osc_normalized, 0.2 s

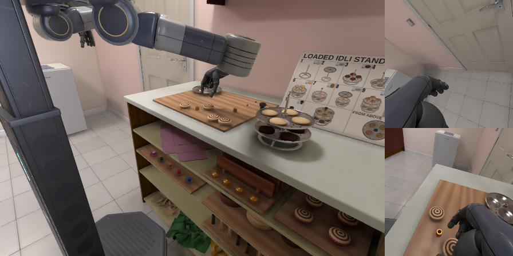R 481 -199 983, -37 12 -92, 31 95 0, 33, tips 15 14 124, 15 80 125, 7 44 74, -10 40 66, -21 39 60. L 335 504 1167, 0 0 -100, -79 -61 0, 96, tips 15 12 123, 21 -106 124, 4 -106 125, -13 -107 122, -28 -104 102. Base. Camera -237 -687 1230, 70 56 -44, 62 -78 -1

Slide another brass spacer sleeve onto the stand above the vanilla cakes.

[0.054, 0.178, -0.140, 0.037, 0.118, -0.035, 0.31, 0.000, 0.000, 0.000, 0.000, 0.000, 0.000, 0.000, 0.000, 0.000, 0.000, 0.000, 0.000, 0.000, 0.000, 0.000, 0.000, 0.002, -0.001, 0.000, 0.000, 0.000, -1.00, 0.000, 0.000, 0.000, 0.000, 0.000, 0.000, 0.000, 0.000, 0.000, 0.000, 0.000, 0.000, 0.000, 0.000, 0.000, 0.000, 0.000, 0.000]
